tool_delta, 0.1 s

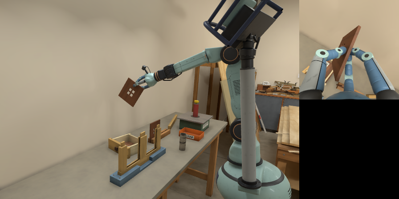R -80 183 1283, -83 41 39, 43 2 90, 1, tips 0 -16 145, 4 2 147, -5 1 147. Base. Camera 617, 1 21 98, 100 -3 0

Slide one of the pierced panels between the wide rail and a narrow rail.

R501440489525500482537t500526483i465481465m535481465 B500500500
